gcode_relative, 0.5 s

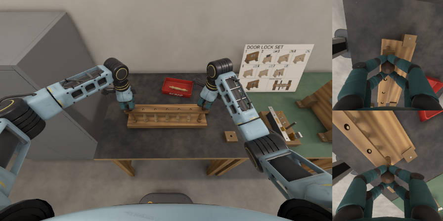R 534 -192 185, 0 0 -100, 78 -62 0, 2, tips 20 -8 130, 19 10 130, -19 8 131, -19 -3 130. L 532 178 184, 0 0 -100, 99 11 0, 0, tips 20 6 129, 19 -9 130, -19 -6 129, -19 8 130. Base. Head 0 55. Camera 127 0 732, 57 0 -82, 0 -100 0

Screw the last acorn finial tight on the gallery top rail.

T1 G91 G1 X0.0 Y0.0 Z0.0 A0.0 B0.0 C0.0 S0.0
T2 G91 G1 X-0.2 Y-0.1 Z0.0 A0.0 B-0.1 C-30.3 S0.0
